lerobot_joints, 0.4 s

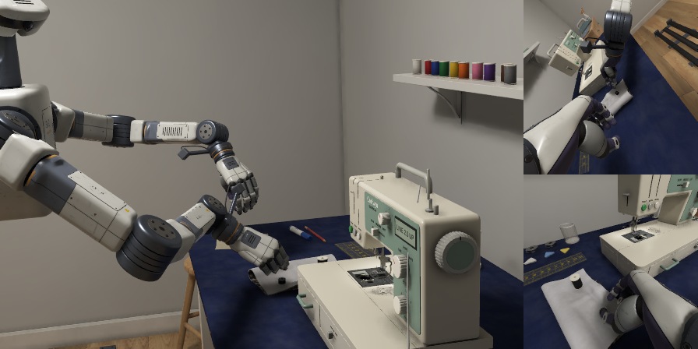R joints 51 20 -78 91 5 -77 136, 626 -16 800, 44 45 -78, 67 -74 -4, 10, tips 15 29 124, 15 65 125, 6 44 74, -10 40 66, -21 39 60. L joints 65 55 -71 97 94 -55 -45, 570 204 895, 17 3 -98, -25 97 -2, 19, tips 15 -30 124, 21 -63 125, 4 -64 125, -13 -64 122, -28 -66 109. Torso joints 673. Base. Camera 328 -1536 1342, 17 96 -20, 98 -19 -5
{"right_j1.pos": 50.8, "right_j2.pos": 20.0, "right_j3.pos": -77.7, "right_j4.pos": 91.0, "right_j5.pos": 4.7, "right_j6.pos": -76.8, "right_j7.pos": 136.2, "right_grip.pos": 11, "right_thumb_x.pos": 14.9, "right_thumb_y.pos": 28.8, "right_thumb_z.pos": 124.0, "right_index_x.pos": 15.5, "right_index_y.pos": 64.9, "right_index_z.pos": 125.2, "right_middle_x.pos": 6.5, "right_middle_y.pos": 43.5, "right_middle_z.pos": 74.1, "right_ring_x.pos": -10.0, "right_ring_y.pos": 39.9, "right_ring_z.pos": 66.4, "right_little_x.pos": -21.2, "right_little_y.pos": 38.8, "right_little_z.pos": 59.9, "left_j1.pos": 65.2, "left_j2.pos": 54.7, "left_j3.pos": -70.7, "left_j4.pos": 96.6, "left_j5.pos": 93.7, "left_j6.pos": -54.8, "left_j7.pos": -44.9, "left_grip.pos": 19, "left_thumb_x.pos": 14.9, "left_thumb_y.pos": -29.8, "left_thumb_z.pos": 124.2, "left_index_x.pos": 21.0, "left_index_y.pos": -63.1, "left_index_z.pos": 125.2, "left_middle_x.pos": 4.2, "left_middle_y.pos": -63.6, "left_middle_z.pos": 125.2, "left_ring_x.pos": -12.8, "left_ring_y.pos": -64.0, "left_ring_z.pos": 121.8, "left_little_x.pos": -27.8, "left_little_y.pos": -66.1, "left_little_z.pos": 109.4, "t1.pos": 673.3, "forward.pos": 0.0, "left.pos": 0.0, "turn_left.pos": 0.0}

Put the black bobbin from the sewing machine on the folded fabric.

{"right_j1.pos": 51.4, "right_j2.pos": 31.1, "right_j3.pos": -76.1, "right_j4.pos": 109.4, "right_j5.pos": 3.9, "right_j6.pos": -79.3, "right_j7.pos": 137.3, "right_grip.pos": 18, "right_thumb_x.pos": 14.9, "right_thumb_y.pos": 24.5, "right_thumb_z.pos": 124.0, "right_index_x.pos": 15.4, "right_index_y.pos": 68.7, "right_index_z.pos": 125.2, "right_middle_x.pos": 6.4, "right_middle_y.pos": 43.5, "right_middle_z.pos": 74.2, "right_ring_x.pos": -10.1, "right_ring_y.pos": 40.2, "right_ring_z.pos": 65.6, "right_little_x.pos": -21.8, "right_little_y.pos": 39.5, "right_little_z.pos": 59.1, "left_j1.pos": 65.2, "left_j2.pos": 54.7, "left_j3.pos": -70.7, "left_j4.pos": 96.6, "left_j5.pos": 93.7, "left_j6.pos": -54.9, "left_j7.pos": -44.9, "left_grip.pos": 19, "left_thumb_x.pos": 14.8, "left_thumb_y.pos": -29.1, "left_thumb_z.pos": 124.4, "left_index_x.pos": 21.0, "left_index_y.pos": -63.1, "left_index_z.pos": 125.2, "left_middle_x.pos": 4.0, "left_middle_y.pos": -64.3, "left_middle_z.pos": 125.2, "left_ring_x.pos": -12.7, "left_ring_y.pos": -64.0, "left_ring_z.pos": 121.7, "left_little_x.pos": -27.9, "left_little_y.pos": -66.1, "left_little_z.pos": 109.4, "t1.pos": 672.9, "forward.pos": 0.0, "left.pos": 0.1, "turn_left.pos": 0.0}
